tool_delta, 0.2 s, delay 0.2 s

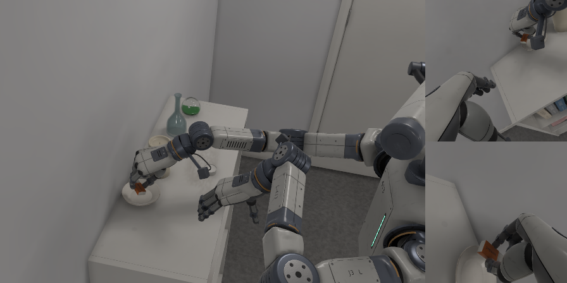R -123 911 975, -38 92 12, -84 -29 -45, 9, tips 15 30 124, 16 64 125, 6 44 64, -10 42 57, -22 41 51. L 106 793 770, 0 100 0, 98 0 -19, 96, tips 15 12 123, 21 -106 124, 4 -106 125, -13 -107 122, -28 -104 102. Camera 987, 5 61 79, 100 -8 0

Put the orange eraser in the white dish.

R483501515498497518491t500507498i501493498m500500500r500501500l500500500 L500500500
